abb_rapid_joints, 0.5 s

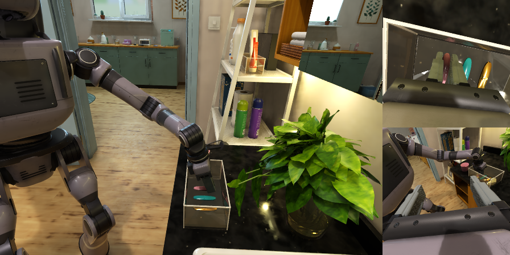R joints 52 22 -18 87 116 -96 133, 439 -92 355, -30 93 -21, 95 29 -5, 94. L joints 40 39 -35 72 -148 84 60, 548 429 20, 23 26 -94, 73 -69 -1, 17. Torso joints 298. Camera 917 -22 508, -66 63 -42, 68 73 2
T_ROB_R: MoveAbsJ [52.1,21.6,-18.1,86.9,115.8,-95.8,132.8], vmax, fine, tool0;
T_ROB_R: g_MoveTo 94.0;
T_ROB_L: MoveAbsJ [40.1,38.7,-34.6,72.5,-148.2,84.4,60.4], vmax, fine, tool0;
T_ROB_L: g_MoveTo 16.8;
Set_torso [297.8];

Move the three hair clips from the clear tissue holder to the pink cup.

T_ROB_R: MoveAbsJ [52.5,21.6,-18.1,86.8,116.0,-95.8,133.1], vmax, fine, tool0;
T_ROB_L: MoveAbsJ [40.2,38.7,-34.2,72.9,-148.3,84.9,60.3], vmax, fine, tool0;
T_ROB_L: g_MoveTo 6.7;
Set_torso [335.8];
